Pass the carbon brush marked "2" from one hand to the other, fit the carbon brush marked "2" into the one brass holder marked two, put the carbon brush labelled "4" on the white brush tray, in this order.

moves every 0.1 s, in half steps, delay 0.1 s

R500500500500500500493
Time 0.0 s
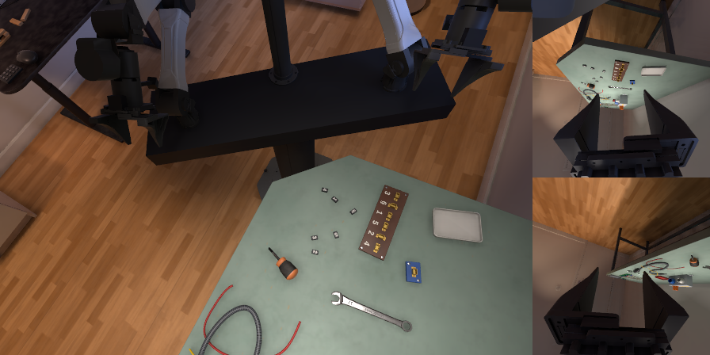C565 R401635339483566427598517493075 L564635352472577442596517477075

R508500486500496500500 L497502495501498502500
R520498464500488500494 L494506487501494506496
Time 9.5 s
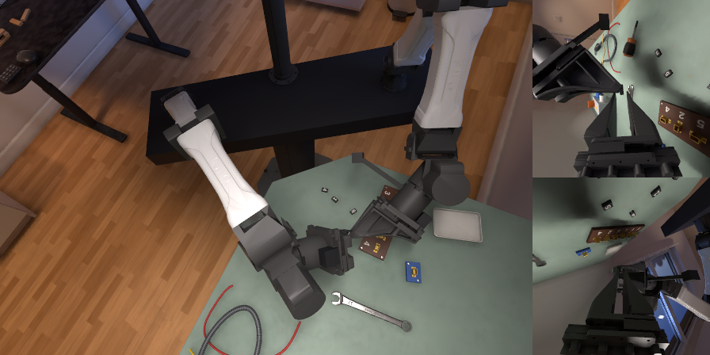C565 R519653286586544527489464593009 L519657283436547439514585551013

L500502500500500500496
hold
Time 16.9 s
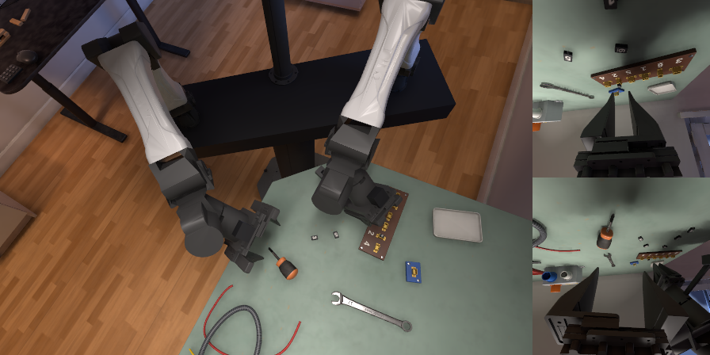C565 R478653282569565470544494590075 L531670297544576452576496565024

L457502549502558508500
L457502549500558507504
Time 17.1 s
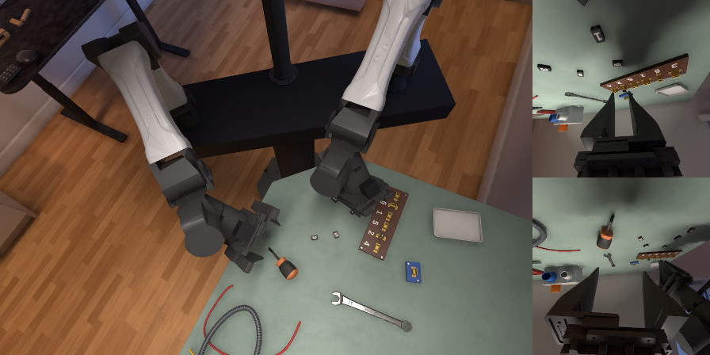C565 R478653282569565470544494590075 L527671302532578446587498549024

L458502551496558505500
L461504552494558501500
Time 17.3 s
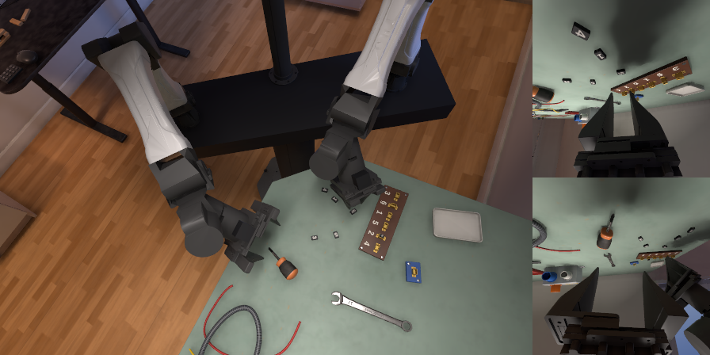C565 R478653282569565470544494590075 L522671308516578439597501526028

L460502550491558501500
L462502549489558502500
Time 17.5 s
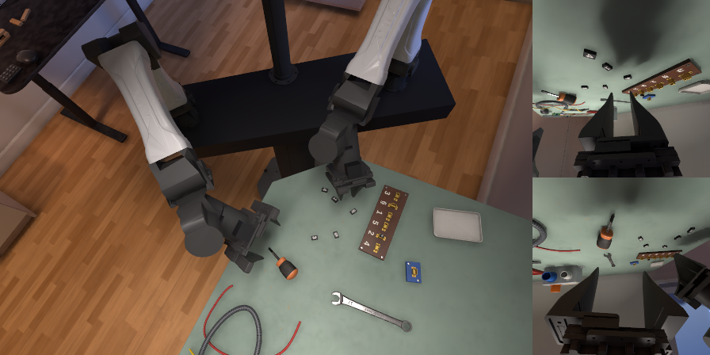C565 R478653282569565470544494590075 L519672312506577436599501511028

L464500545487556501500
L467506539486550499500
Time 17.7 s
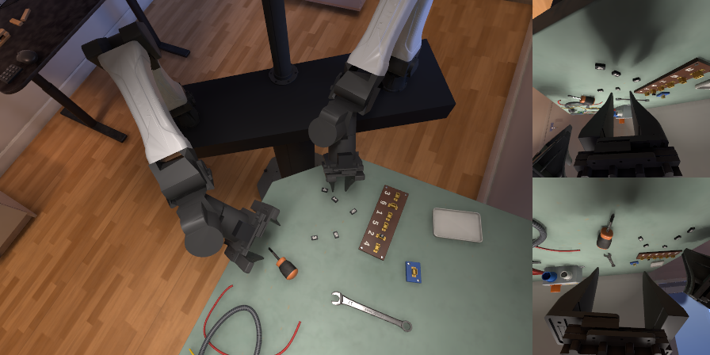C565 R478653282569565470544494590075 L515672317493574434600502491028

L469516530487542498500
L478524518492528498500
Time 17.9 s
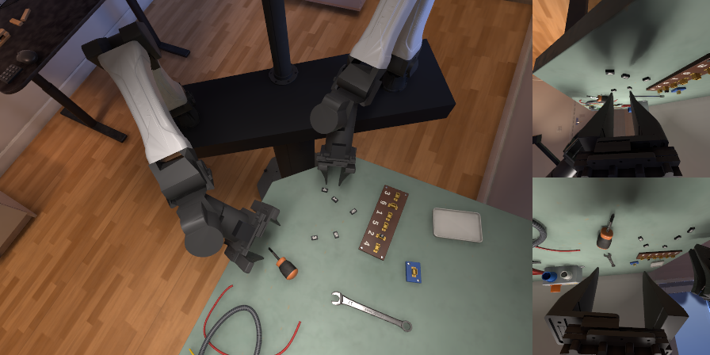C565 R478653282569565470544494590075 L512673320482571432597501475028

L488528503
L496526493
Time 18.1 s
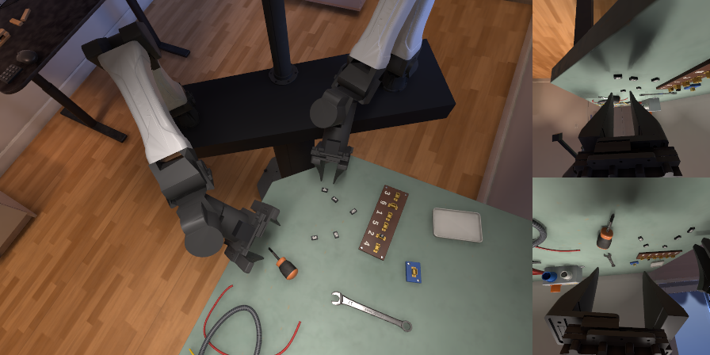C565 R478653282569565470544494590075 L510675321477570432594500467028

L498518497
L498510501
